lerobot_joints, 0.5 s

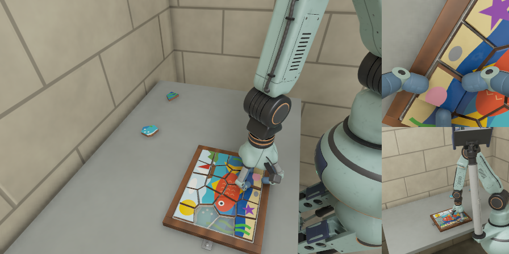R joints -33 23 139 -21 12 52, 245 178 28, 0 0 -100, 100 2 0, 41, tips 0 -28 132, 26 13 132, -25 12 133. Torso joints 276. Base. Camera 239 625 580, 29 -71 -64, -94 -34 -5
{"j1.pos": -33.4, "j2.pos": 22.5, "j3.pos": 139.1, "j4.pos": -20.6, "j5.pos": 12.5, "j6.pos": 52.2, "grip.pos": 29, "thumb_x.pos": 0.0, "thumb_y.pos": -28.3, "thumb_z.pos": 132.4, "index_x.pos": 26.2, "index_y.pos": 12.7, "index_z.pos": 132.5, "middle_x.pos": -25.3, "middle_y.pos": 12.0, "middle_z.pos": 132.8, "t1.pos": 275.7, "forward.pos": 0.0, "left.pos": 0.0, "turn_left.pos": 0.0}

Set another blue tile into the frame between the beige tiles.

{"j1.pos": -33.2, "j2.pos": 23.4, "j3.pos": 139.0, "j4.pos": -22.0, "j5.pos": 11.7, "j6.pos": 53.8, "grip.pos": 28, "thumb_x.pos": 0.0, "thumb_y.pos": -29.2, "thumb_z.pos": 132.4, "index_x.pos": 27.2, "index_y.pos": 12.9, "index_z.pos": 132.5, "middle_x.pos": -26.4, "middle_y.pos": 12.0, "middle_z.pos": 132.8, "t1.pos": 275.7, "forward.pos": 0.0, "left.pos": 0.0, "turn_left.pos": 0.0}
